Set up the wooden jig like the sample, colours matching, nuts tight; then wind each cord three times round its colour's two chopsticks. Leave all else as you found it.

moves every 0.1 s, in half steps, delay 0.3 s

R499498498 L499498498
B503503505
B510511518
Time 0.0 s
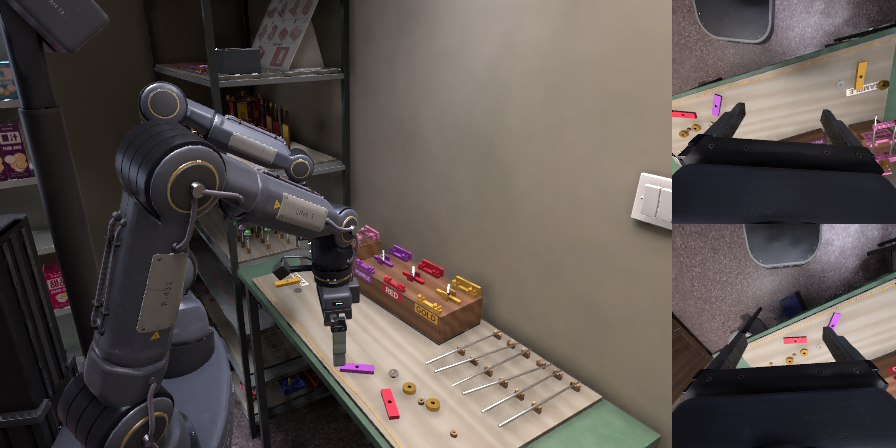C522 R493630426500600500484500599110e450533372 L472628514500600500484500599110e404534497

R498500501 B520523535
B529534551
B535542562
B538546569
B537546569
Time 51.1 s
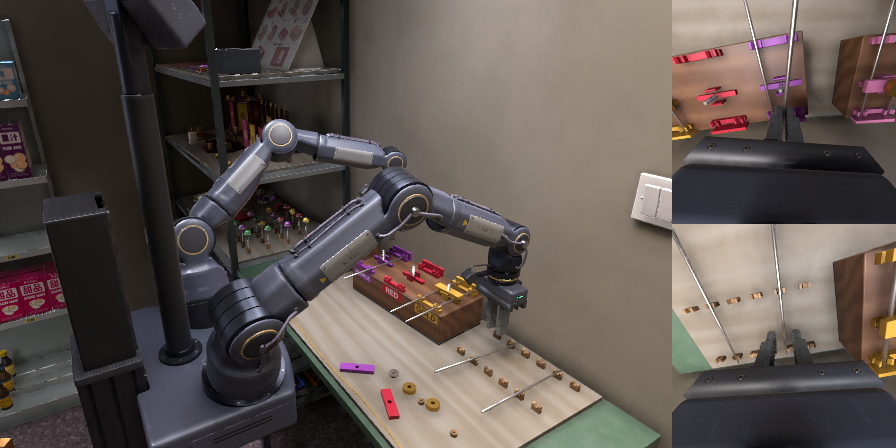C522 R585659476500600500460500592023e522566443 L532639567500600501454499589005e456564553

L497542499500498500500
L497526499
hold
L497502499
hold
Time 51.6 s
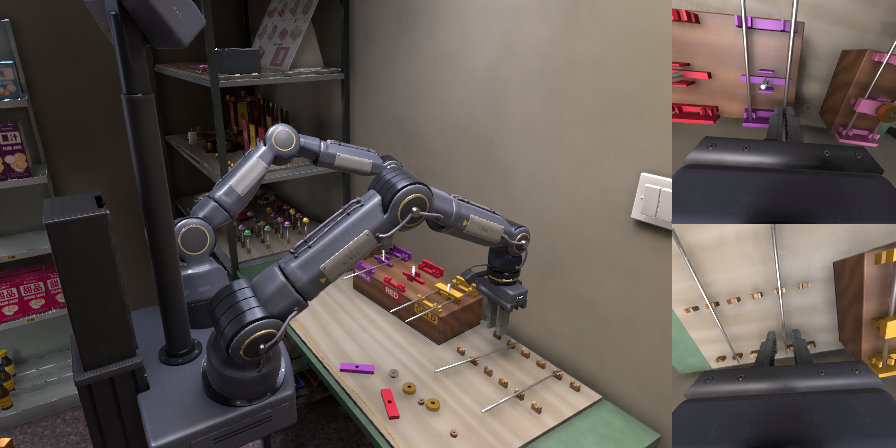C522 R585659476500600500460500592023e522566443 L531648571500600500443499582005e457567555

hold
L499498498
hold
R499500498 L499498496
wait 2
R499498498
hold
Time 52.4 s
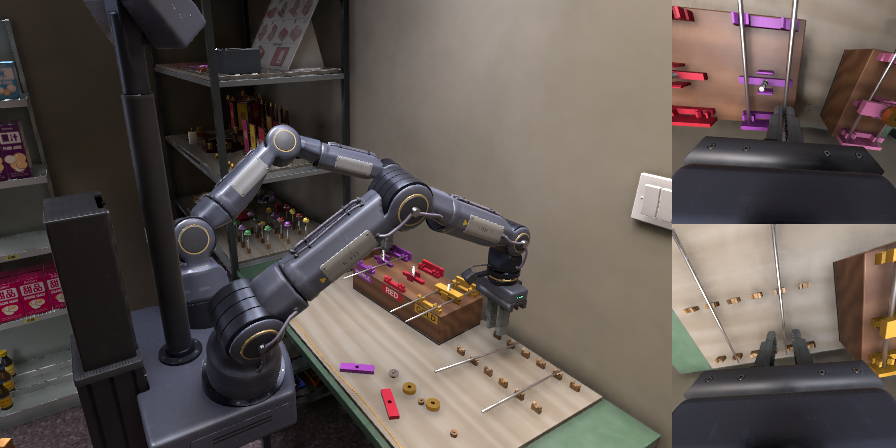C522 R585659476500600499460500592023e522567443 L531649570500600500443499582005e457567555

hold
R497510499 L499504498
R499526498 L501510497499498498500
R499548498 L500516500
R501562497503498501500 L500516500
R499560498 L500516500
R501546497 L501512502
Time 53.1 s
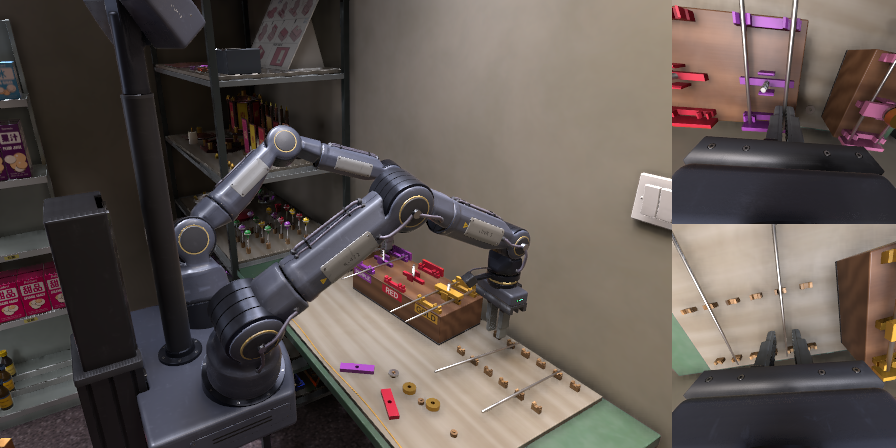C522 R585664475500600500460500592023e523569443 L531651570500600500442500582005e458568555

R498526501 L502508503
R497514499 L502502503
hold
L500498500
hold
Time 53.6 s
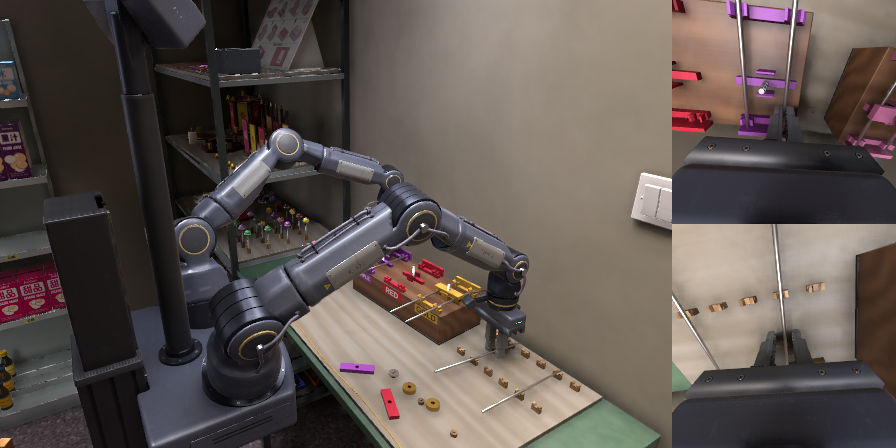C522 R585675475499600501459499591023e526574444 L532654571500600500442500582005e459570556

R499498498500500500477
L497498499
hold
hold
hold
hold
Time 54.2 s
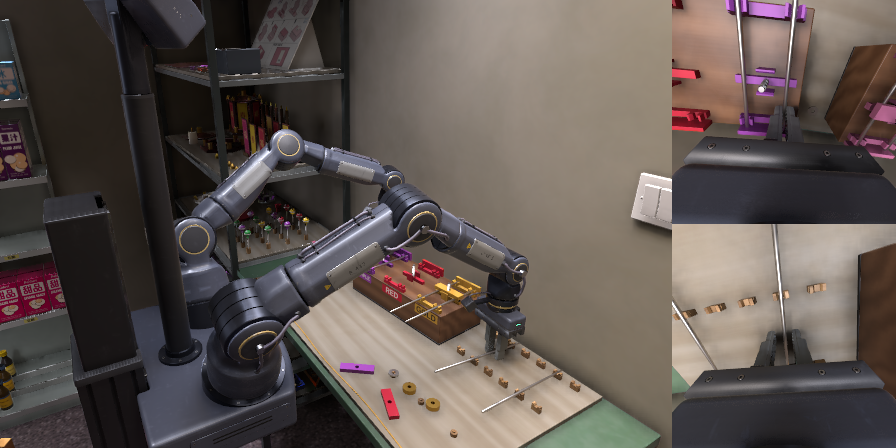C522 R585675475499600501459499591014e526575444 L532654571500600500442500582005e459570556

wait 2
R499486498 L497498499502500499510
R499468498
R497438499
R496414501 L499496498
R498388501 L499488498
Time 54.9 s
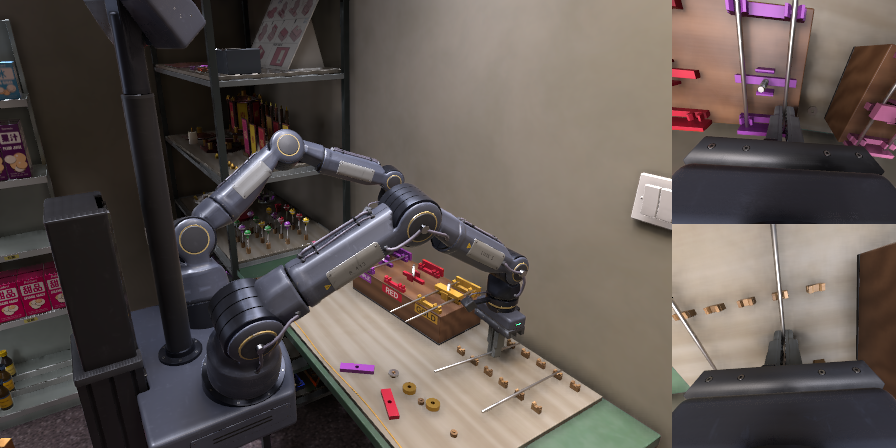C522 R586672475500600501459499591004e526573443 L532654571501600501442500582009e459570556

R497378502500498500500 L496474498
R492386505500488500500 L492448495500502500500e488486500
R480408513500476500500 L485432488500506500522
R466446522500456500500 L467436471500512500500
R455472534499436498500 L448450450500520500500
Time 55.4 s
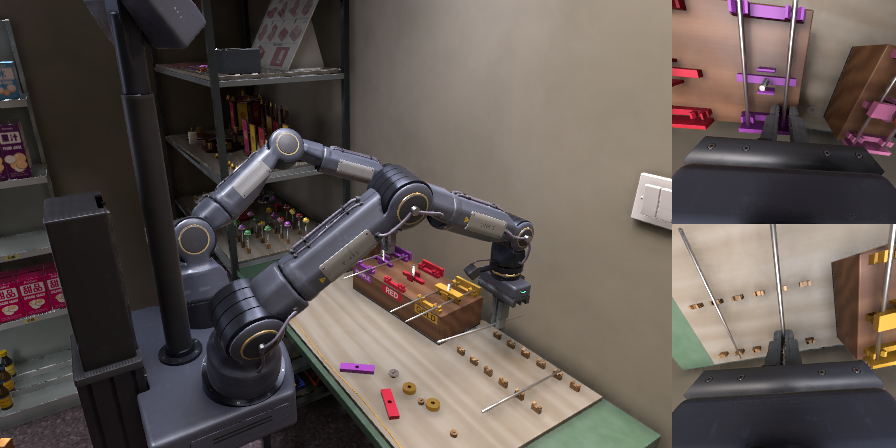C522 R585649476500600501458499591004e519562440 L532651571501600501442500582015e457568555

R445492540499422498500 L427470433500530500500
R441498545500414500500 L413484421498536501500
R439498545500412500500 L405490414498538501500
R439498545502412499500 L404492412498538501500
R439498545502410499500 L401492410500538500500
